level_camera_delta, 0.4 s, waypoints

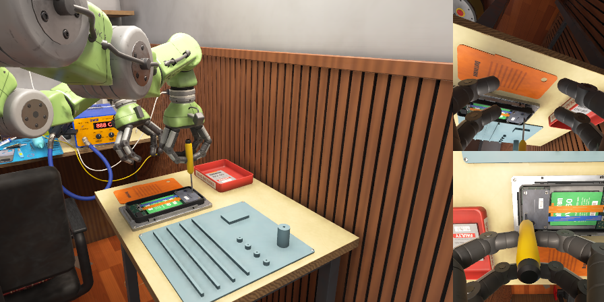R -102 298 766, 0 100 0, -83 0 -55, 11, tips 19 -14 130, 18 13 131, -18 6 130, -18 -6 130. L -224 323 863, 34 90 -26, 60 0 80, 60, tips 18 38 138, 18 -38 139, -18 -39 139, -18 38 139. Base. Camera 1218, 0 34 94, 100 0 0

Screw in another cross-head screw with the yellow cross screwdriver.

R500492501500502500489t500509495i503486492m500489492r500511493 L500500500500500500501t500500500i500500500m500500500r500500500 B500500500
